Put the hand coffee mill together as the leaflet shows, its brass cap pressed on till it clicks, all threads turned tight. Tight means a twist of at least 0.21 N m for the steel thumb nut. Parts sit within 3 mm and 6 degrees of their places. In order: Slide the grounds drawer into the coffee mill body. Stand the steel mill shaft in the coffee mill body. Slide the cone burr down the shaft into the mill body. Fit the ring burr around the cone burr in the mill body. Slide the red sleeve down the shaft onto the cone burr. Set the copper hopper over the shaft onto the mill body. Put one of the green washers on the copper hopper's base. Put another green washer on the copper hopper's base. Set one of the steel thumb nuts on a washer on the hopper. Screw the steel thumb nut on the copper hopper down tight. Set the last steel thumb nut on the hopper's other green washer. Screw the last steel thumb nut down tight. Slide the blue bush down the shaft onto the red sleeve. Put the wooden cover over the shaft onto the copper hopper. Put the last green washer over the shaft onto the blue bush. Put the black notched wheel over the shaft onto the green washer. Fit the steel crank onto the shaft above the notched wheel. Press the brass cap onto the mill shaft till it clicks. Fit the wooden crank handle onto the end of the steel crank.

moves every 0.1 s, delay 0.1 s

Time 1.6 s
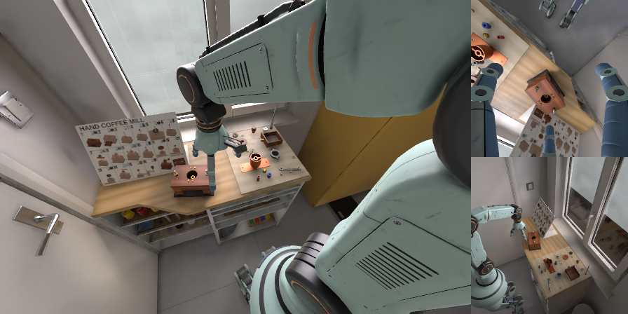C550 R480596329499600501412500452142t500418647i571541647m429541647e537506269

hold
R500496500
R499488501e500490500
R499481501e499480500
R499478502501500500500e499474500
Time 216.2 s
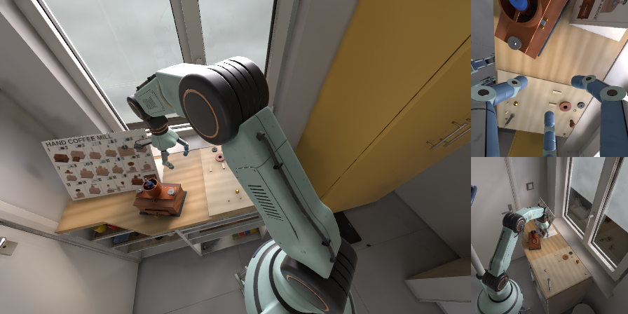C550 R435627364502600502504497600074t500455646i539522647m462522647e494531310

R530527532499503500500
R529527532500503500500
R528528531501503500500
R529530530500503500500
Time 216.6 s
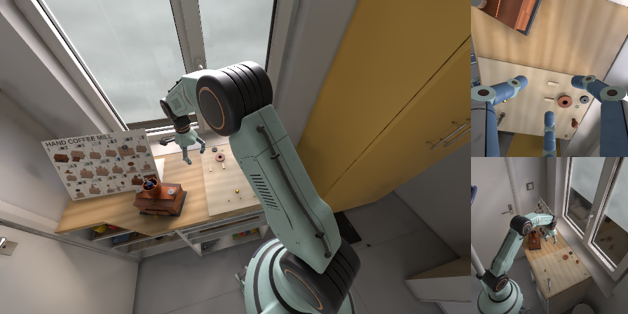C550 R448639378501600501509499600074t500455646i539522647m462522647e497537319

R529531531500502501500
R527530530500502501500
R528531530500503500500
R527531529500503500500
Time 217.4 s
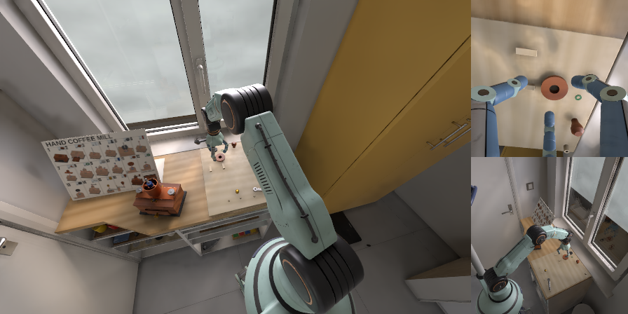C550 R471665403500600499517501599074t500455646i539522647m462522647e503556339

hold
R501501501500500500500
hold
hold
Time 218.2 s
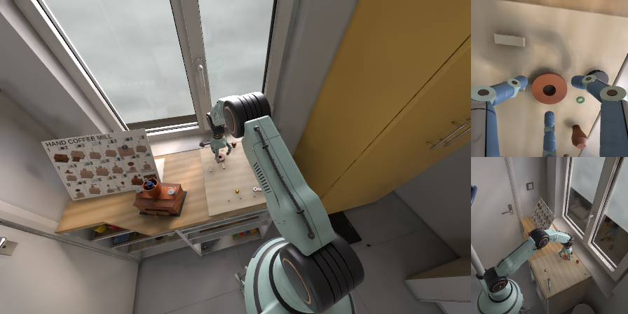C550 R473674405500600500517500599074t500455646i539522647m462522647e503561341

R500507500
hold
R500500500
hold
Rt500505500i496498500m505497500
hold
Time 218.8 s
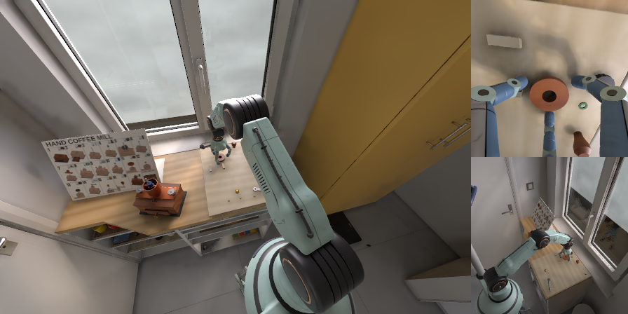C550 R473676405500600500517500599074t500455646i539522647m462522647e503562342

Rt500505500i496497500m505497500
Rt500505500i496497500m505497500
Rt500505500i495497500m505497500
Rt500505500i495498500m505497500
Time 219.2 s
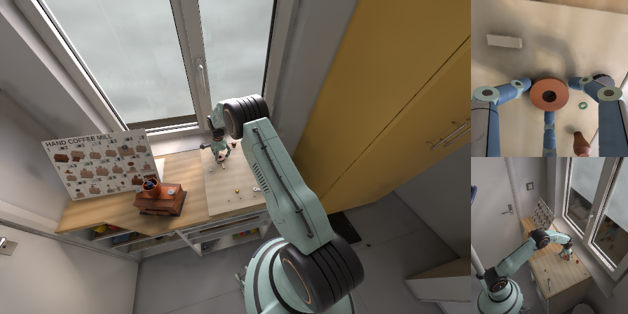C550 R473676405500600500517500599060t500462647i534519647m468518647e503562342

Rt500505500i495498500m505497500
Rt500501500i499499500m502499499
Rt500505498i493496497m508495497
Rt500510497i486492495m514492495
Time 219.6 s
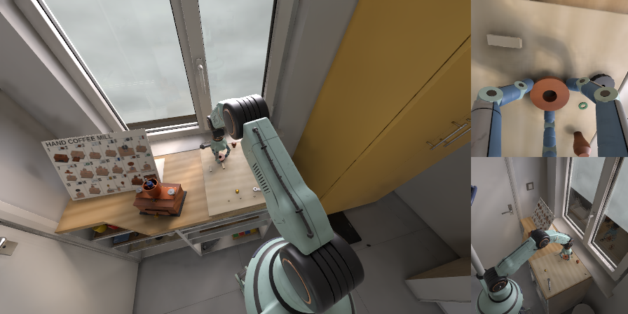C550 R473676405500600500517500599055t500464647i532518647m470517647e503562342

Rt500514496i482490494m518490493
hold
hold
hold
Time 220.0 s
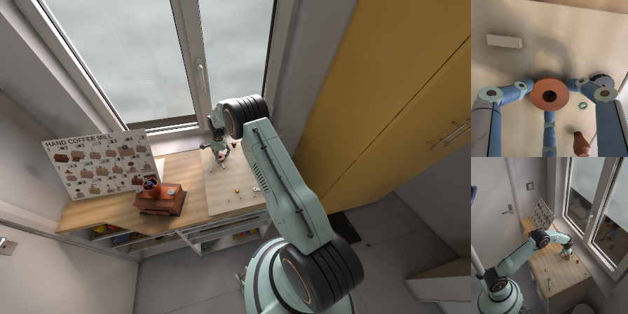C550 R473676405500600500517500599052t500466646i530517646m472516646e503562342

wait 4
R498487498
R495474495
R489463487
R482460480
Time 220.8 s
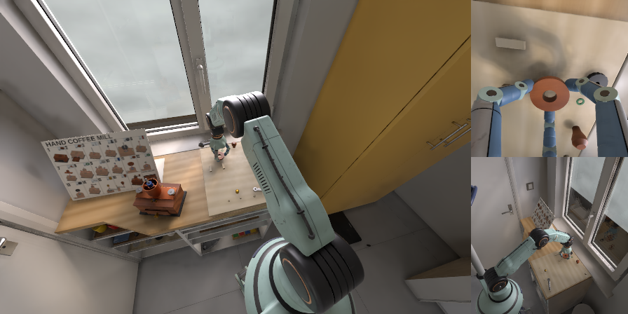C550 R471669403500600500517500599052t500466646i530517646m472516646e502555338

R477461475
R473464472
R472467470
R471469468
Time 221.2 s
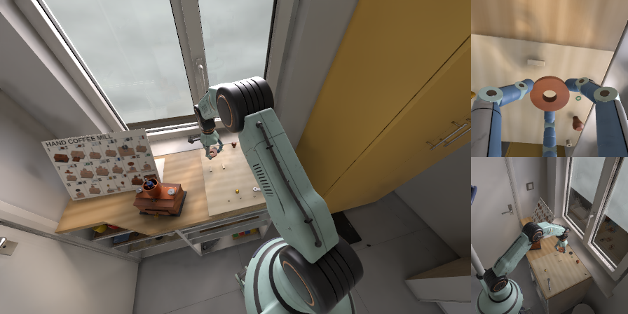C550 R461652392500600500517500599052t500466646i530517646m472516646e499543327

R470471468
R469472467
R470474467
R469475466
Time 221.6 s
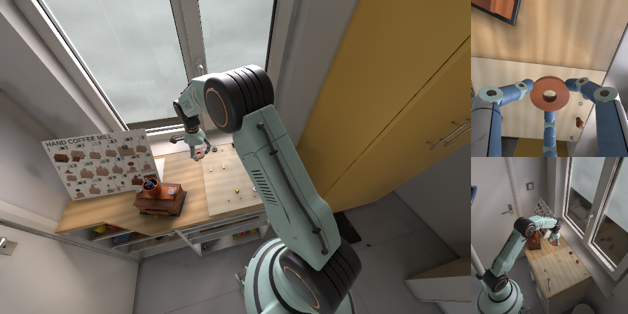C550 R447639378500600500517500599052t500466646i530517646m472516646e496535317

R468476466
R468477466t500513496m516490494
R467478465
R466479464
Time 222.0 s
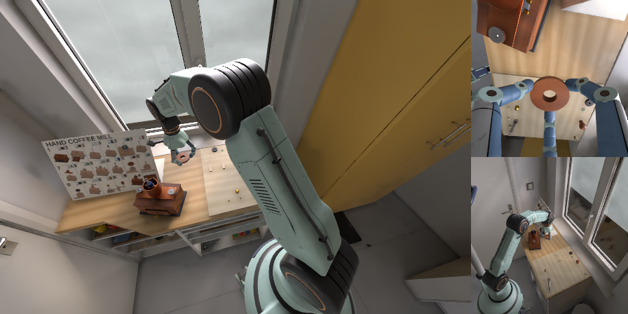C550 R433629362500600500517500599052t500466646i530517646m472516646e492531308

R467481464
R467482464
R467485464
R468489466
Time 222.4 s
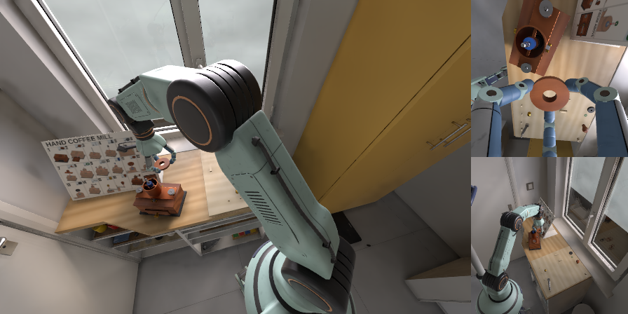C550 R418620346500600500517500599052t500466646i530517646m472516646e487530301

R474496473
R483503482500500500500
R493504492
hold
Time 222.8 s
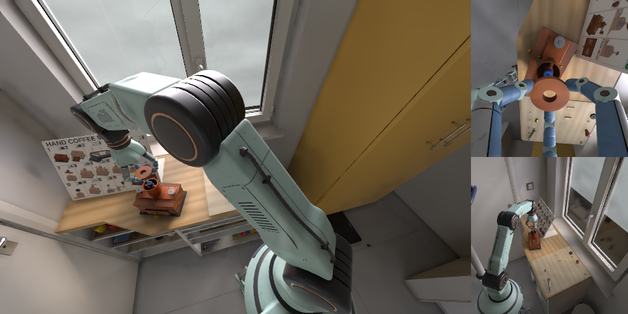C550 R409619336500600500517500599052t500466646i530517646m472516646e483532298

R500500500
hold
R500502500
R501510501499500500500
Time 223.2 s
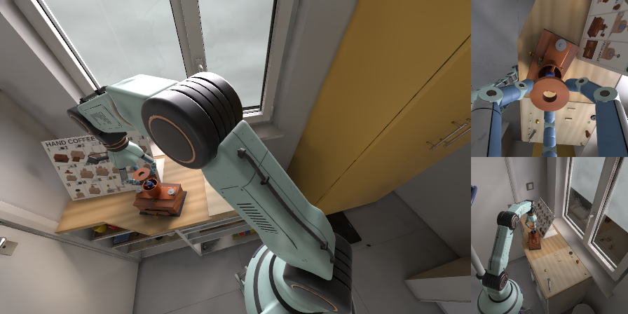C550 R408619336500600500517500599052t500466646i530517646m472516646e483532298

R501519501498500500500
R500522500498500500500
R500519500
R500511500
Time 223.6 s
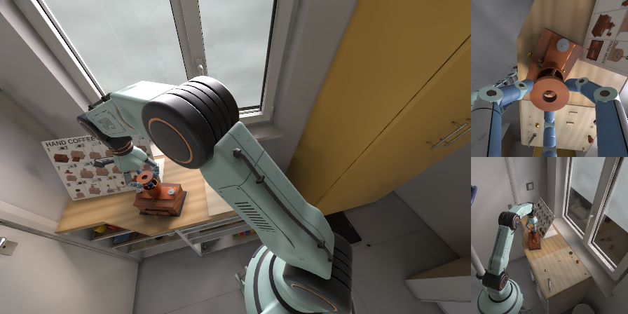C550 R409627336500600498517502598052t500466646i530517646m472516646e481535299

hold
R500500500
hold
R500501500
R500503499
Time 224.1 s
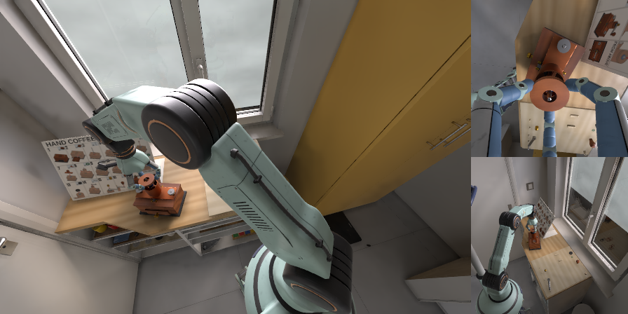C550 R409629336500600498517502598052t500466646i530517646m472516646e480535300

R499505500
R499506500501500500500
R500508500
R500508500
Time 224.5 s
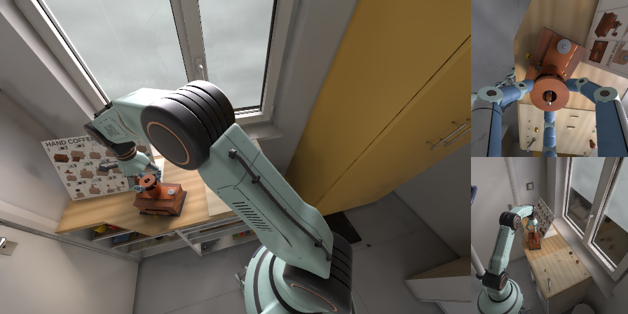C550 R409632336500600498517502599052t500466646i530517646m472516646e480536300

R500508500
R500509500
R500509500
R500505500
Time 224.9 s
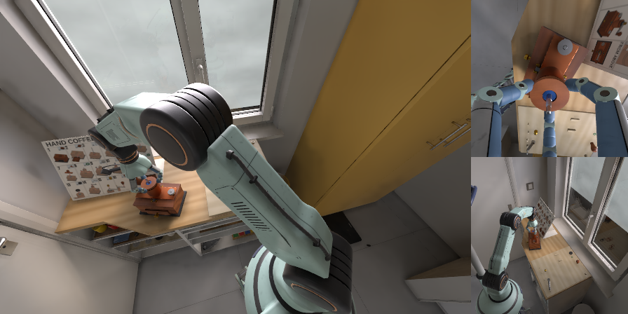C550 R408636336500600498517502599052t500466646i530517646m472516646e479537300

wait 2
Ri484491495m516490494
Rt500504500i492495499m508494499
Rt500486505i507504504m492504504
Rt500465504i525515504m474515504
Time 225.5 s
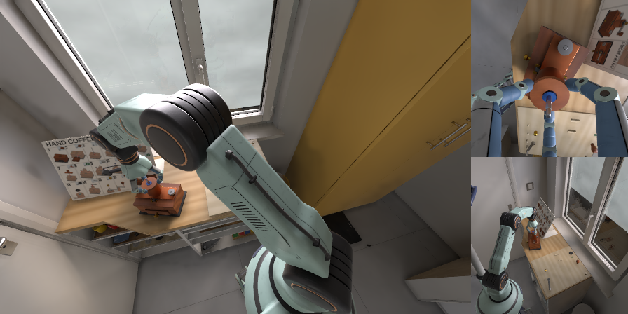C550 R408636336500600498517502599053t500464647i531517647m471516647e479537300

Rt500459500i537522500m460524499
Rt500471496i532519496m467520496
Rt500485496
hold
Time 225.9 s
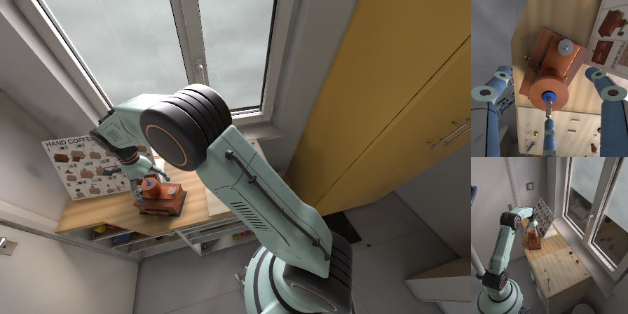C550 R408636336500600498517502599138t500422648i566538648m433538648e479537300

Rt500496499
Rt500497499
R501499500t500506500i495497500m505497500
R503491503500501500500t500513500i490494500m510494500
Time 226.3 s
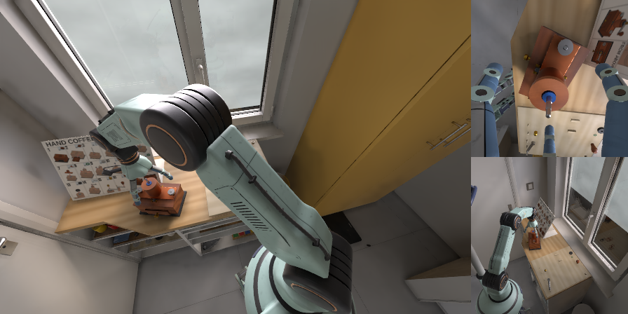C550 R408636336500600498517502599142t500417647i570540647m430540647e479537300

R506482508t500512500i490494500m510495500
R515481520500503500500t500509499i491495499m509495499
R524486531500504500500t500506500i490495500m509495500
R529493538500505500500t500505500i490494500m509494500
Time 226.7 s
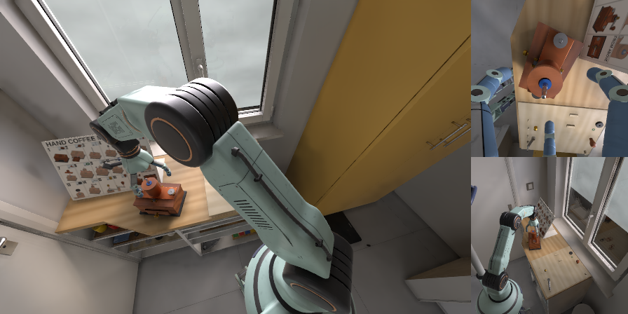C550 R413629342500600499520501598117t500432647i557533647m443533647e484534303

R531499540500505500500t500506500i489494500m510494500
R531505541500505499500t500507500i490494500m510494500
R531508541500506499500t500508500i490494500m510494500
R531511540501506500500t500508500i490494497m510494498
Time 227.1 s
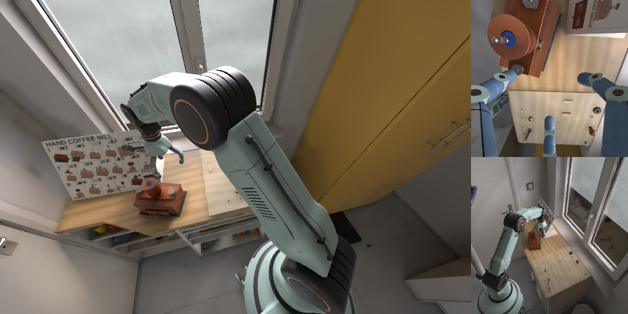C550 R427630359500600498528502596093t500440647i544526647m455526647e489535311

R531512539501505500500t500509500i490494493m510494494
R530514539501505499500t500509500i489494488m510494490
R529515538501505499500t500508500i490494489m511494488
R529516538501505500500t500511493i490494493m510495492
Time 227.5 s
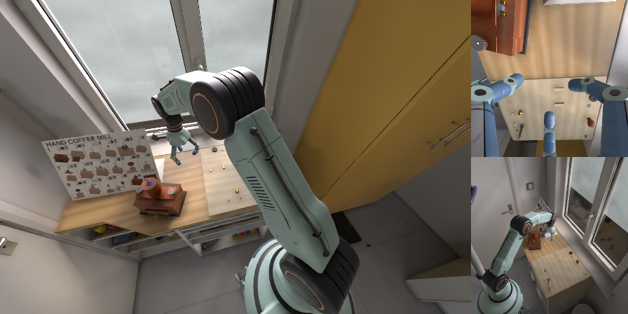C550 R440635377500600499536501593064t500452647i530518637m468518639e494539319

R530517538501505500500t500512490i491495498m509495496
R529519538500505500500t500512488m508495499
R528520538500505500500t500511492i495497500
R529521537501505500500t500509496i495497500m505497500
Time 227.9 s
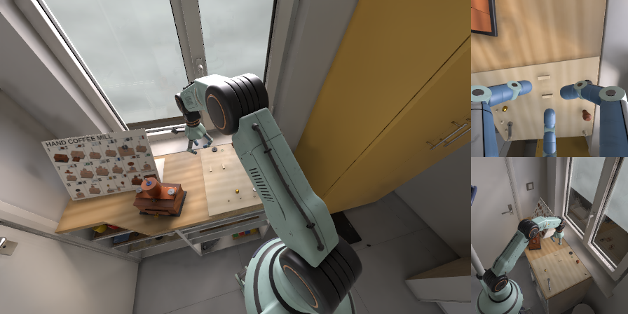C550 R453643394500600498543502590038t500467635i520512633m479512633e498547330

R528522536501505500500t500507498i497498499
R528523536501505500500t500505499
R527526536501504500500t500504500
R526529534501504500500t500503500i499499500m502499499
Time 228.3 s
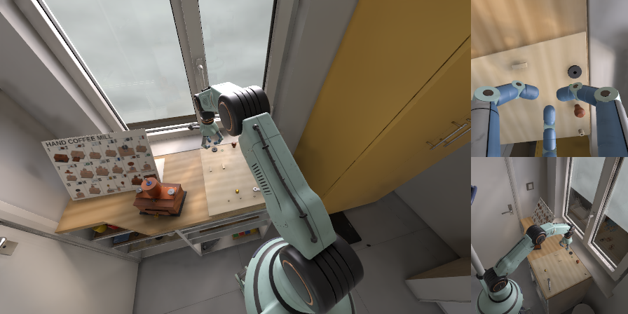C550 R466653410500600499549501587026t500476632i517510632m483510633e503559340

R523531530501504500500t500504499i495497498m505497497
R516529521501503500500t500501499i499499499m502499499
R508523511t500504498i495497497m504498497
R503512504t500502501i502501501m497502501
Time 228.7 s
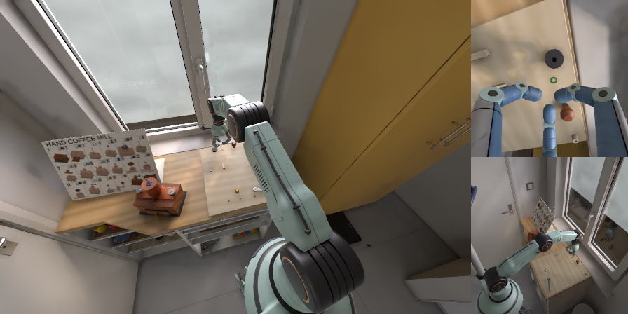C550 R474666421500600499554501584020t500479632i514508631m486508631e505572347

hold
Ri503502502m497502502
hold
R500501500
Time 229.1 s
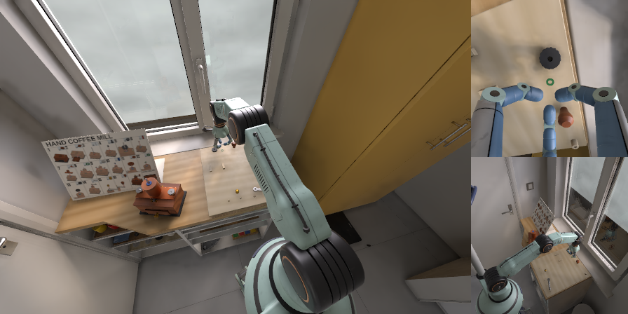C550 R475668422500600500554501584021t500481633i516509632m484509632e505573347

R500509501
R500518501
R499524501
R499525501
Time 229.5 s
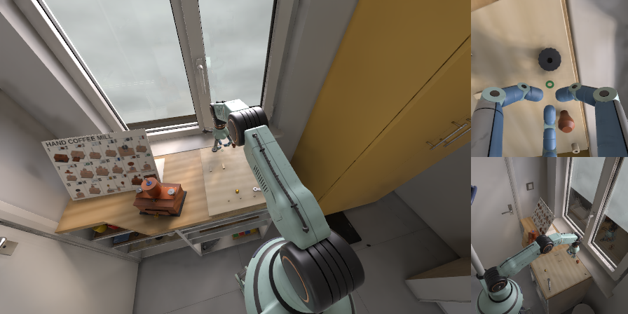C550 R475673422500600499554501584021t500481633i516509632m484510632e505577348

R500521500
R500513500
R500506500
hold
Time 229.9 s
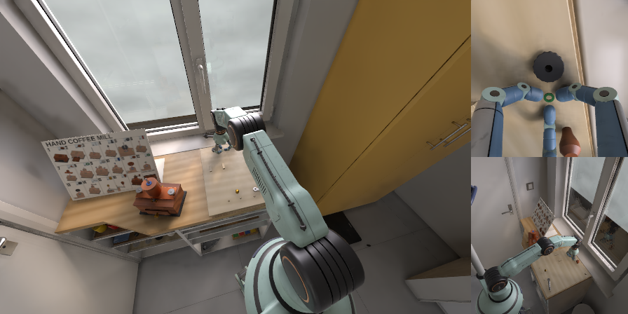C550 R475680422500600500554500584021t500481632i516509632m484509632e505581349

hold
Rt500505500i496498500m504498500
hold
Rt500505500
Rt500504500i496498500m504498500
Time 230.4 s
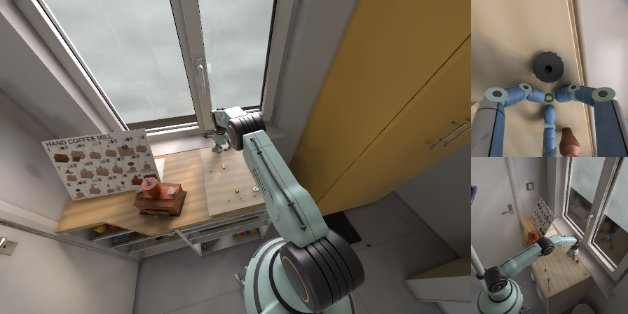C550 R475680422500600500554500584015t500486632i513508632m486508632e505581349

Rm504498501
Rt500504501i496498501m504498501
Rt500499500i500500501m500500501
Rt500502498i497498497m503498497
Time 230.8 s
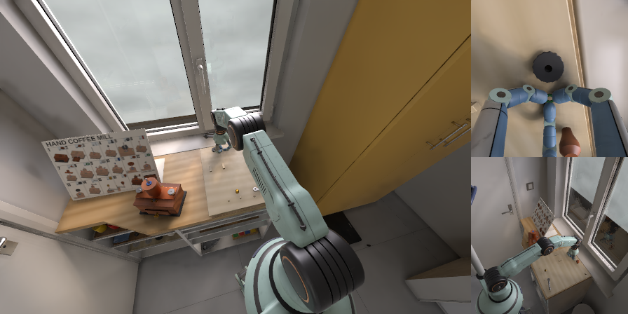C549 R474680422500600500554500584010t500488633i511507633m488507633e505581349

Rt500505496i493496494m507496494
Rt500507495i490495493m510495493
hold
hold
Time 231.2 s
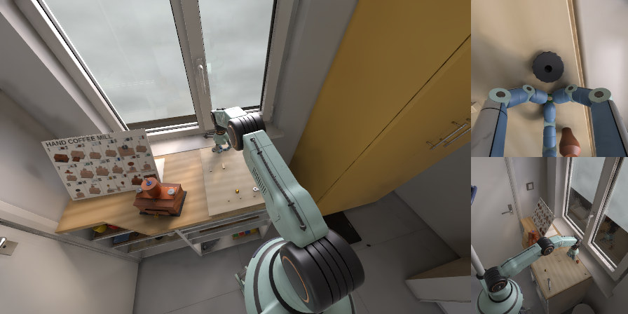C550 R475680422500600500554500584010t500488632i511507632m488507632e505581349

hold
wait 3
R500498500
R499493499
R497486496
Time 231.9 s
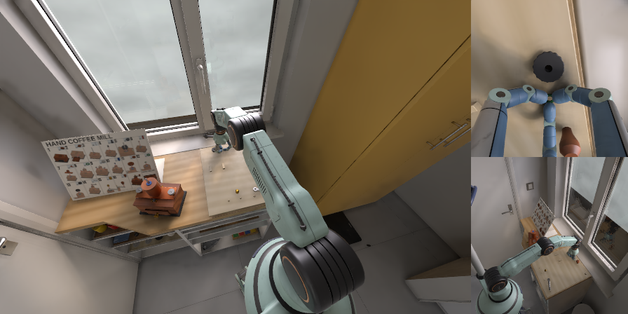C550 R475679422500600500554500584010t500488632i511507632m488507632e505580349

R493481491
R486475481
R479471472
R475470467
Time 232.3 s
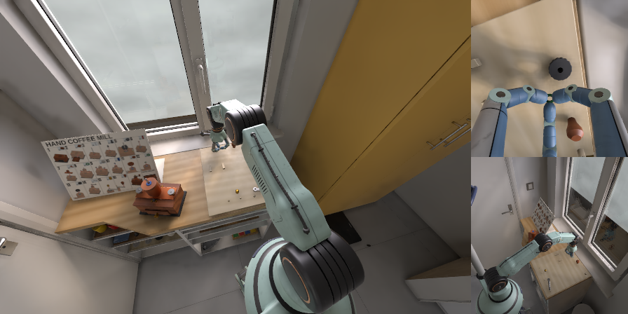C550 R468669414499600500554500584010t500488632i511507632m488507632e502567344

R474471465
R472472464
R472474464
R472474464
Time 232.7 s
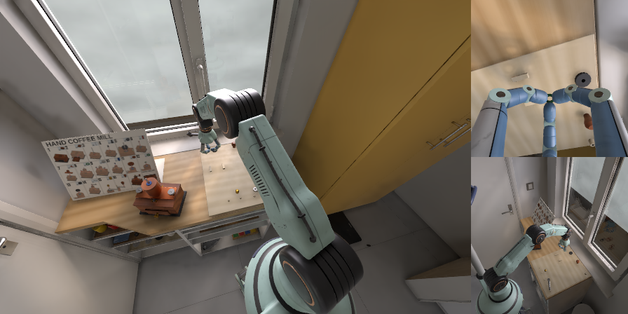C550 R457656399500600500554500584010t500488632i511507632m488507632e497552333

R472474464
R472475463
R472476464
R471476464
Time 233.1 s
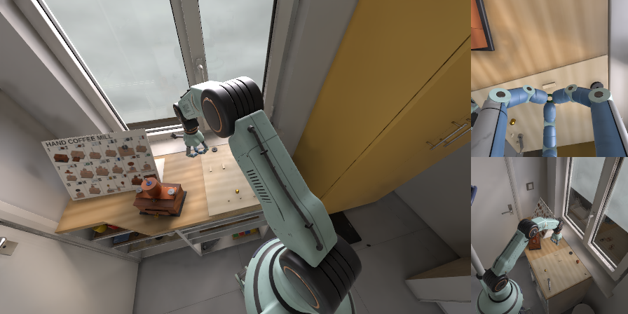C550 R444645383500600500554500584010t500488632i511507632m488507632e493543323

R471476463
R471477462
R471477462
R471478463
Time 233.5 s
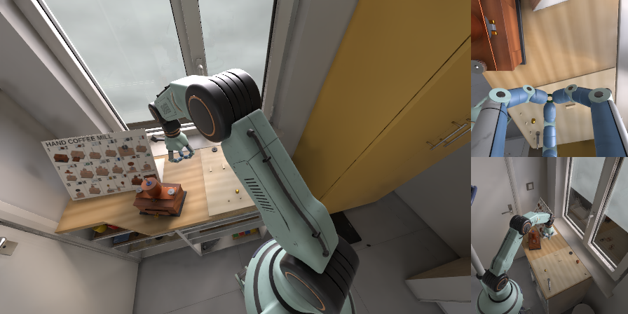C550 R431635366499600500554500584010t500488632i511507632m488507632e490536313

R471479463
R470480462500500500500
R470480461
R470482461
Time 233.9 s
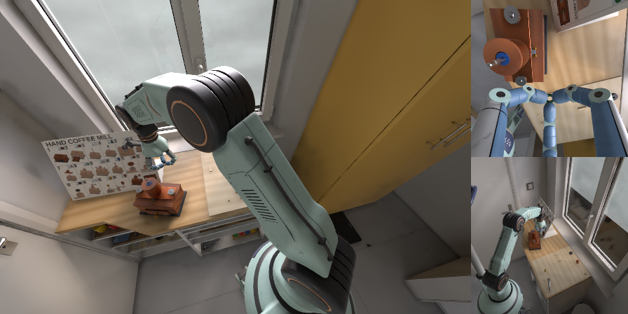C550 R418626349499600500554500584010t500488632i511507632m488507632e486533304

R472486463
R478494472
R485501482
R493503491
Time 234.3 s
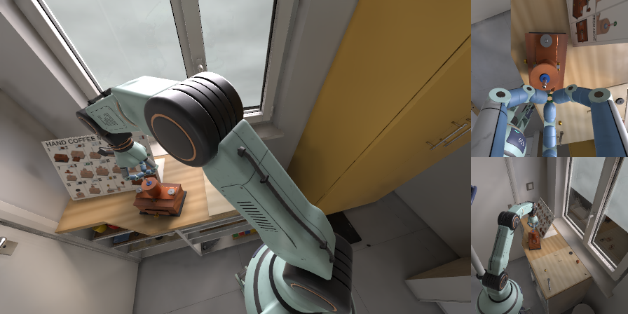C550 R408622336500600500554500584010t500488632i511507632m488507632e482533298

hold
hold
hold
R498506501499500499500
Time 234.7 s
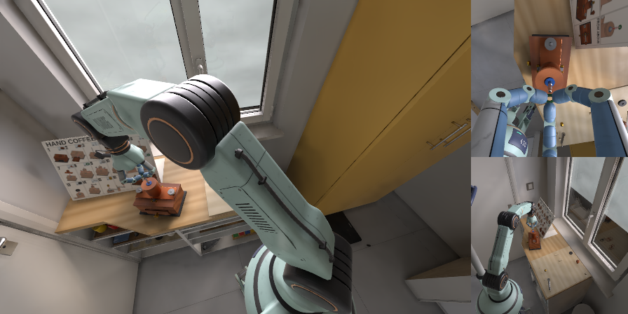C550 R408623335499600500554500584010t500488632i511507632m488507632e482533298

R497511501
R499510501
R502507500
R504504499
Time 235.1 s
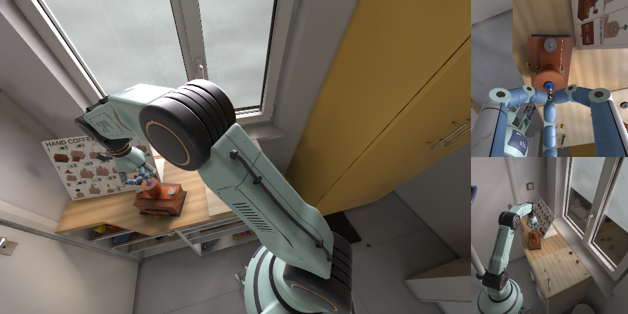C550 R408627336500600499554501584010t500488632i511507632m488507632e480535299

R503503500
R502502500
R501502500
R500505500
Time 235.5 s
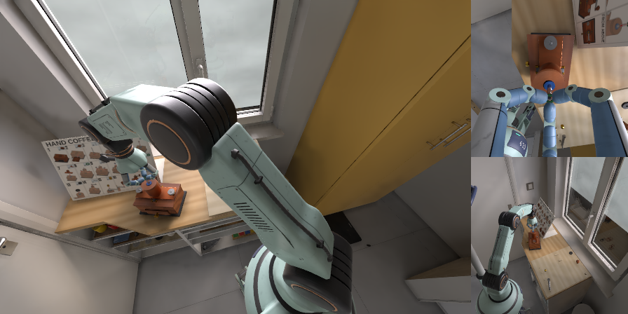C550 R408628336500600499554501584010t500488632i511507632m488507632e481535299

R499509500
R499512500
R499513500
R500512500
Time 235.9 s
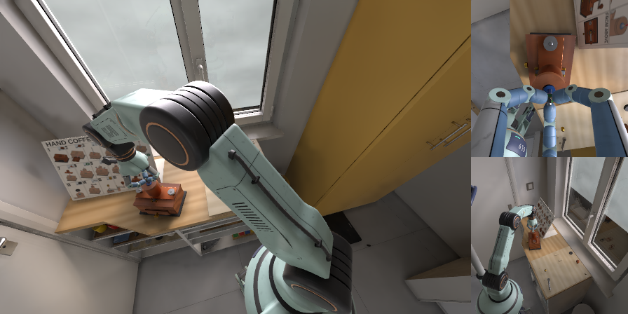C550 R408633336500600499554501584010t500488632i511507632m488507632e479536300

R500511500
hold
R500502500
R500500500
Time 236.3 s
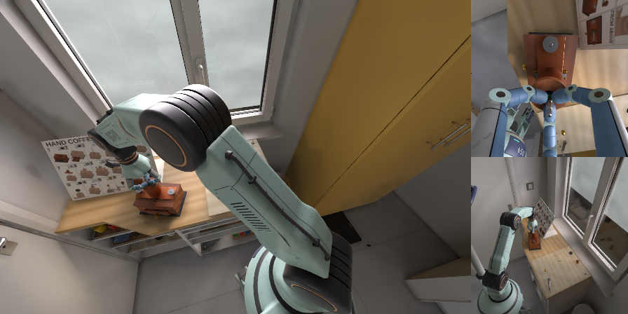C550 R408635336500600499554501584010t500488632i511507632m488507632e479537300

hold
Rt500505497i493496495m507496495
Rt500502499i497498498m503498498
Rt500499500i501501500m499501500
Rt500497500i503502500m497502500
Rt500495500i504502500m496502500
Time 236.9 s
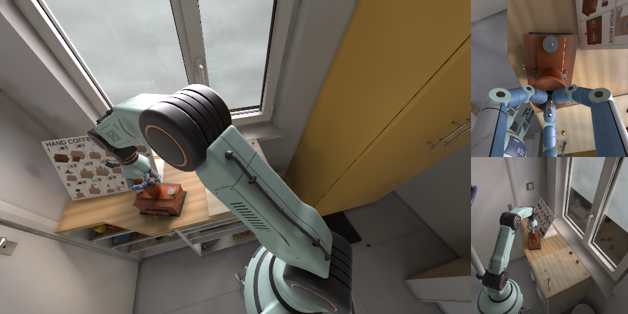C550 R408635336500600499554501584012t500487632i512507632m487508632e479537300

Rm497501500
Rt500497500
hold
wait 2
R500489500t500488500i511506500m490506500
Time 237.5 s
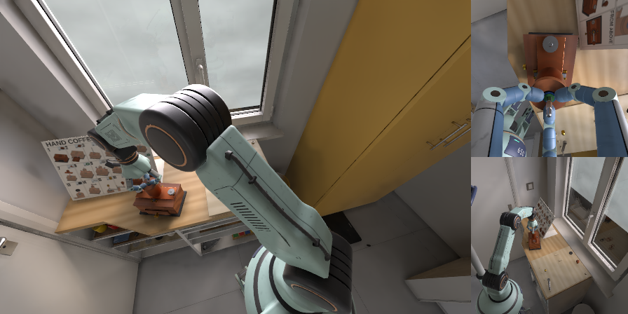C550 R408635336500600499554501584019t500482632i515509632m485509632e479537300

R500478501t500487501i512507500m489507500
R503472504
R507474510t500496500
R514485523
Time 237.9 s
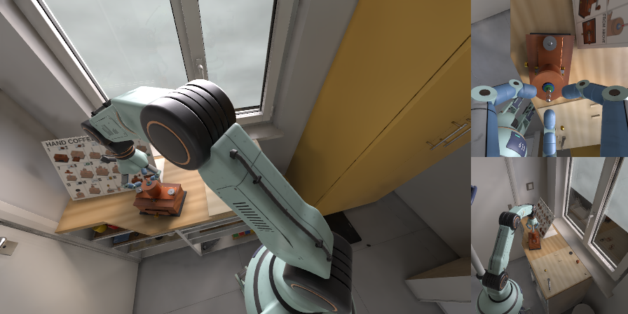C550 R409626337500600499554501584044t500470633i526515632m474515632e482534299

R522498535
R526507543
R527512544
R528517544
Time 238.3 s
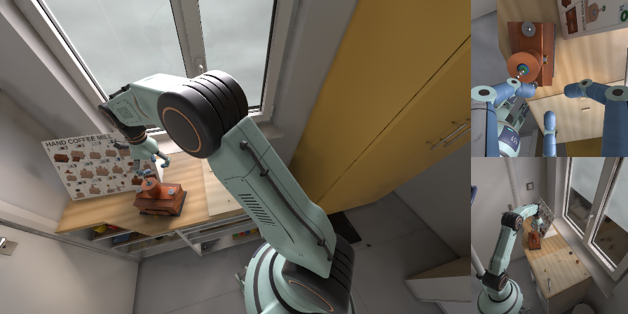C550 R419626353500600499554501584046t500469633i527515632m474515632e486535307

R527519543
R527520543
R527521543
R526521542
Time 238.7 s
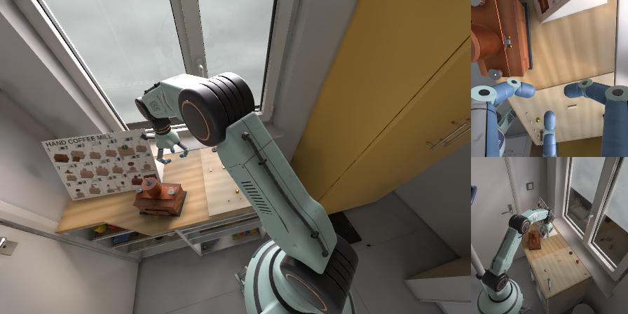C550 R431634372500600499554501584046t500469633i527515632m474515632e489541317

R527523542
R527524542
R525524541
R525524540
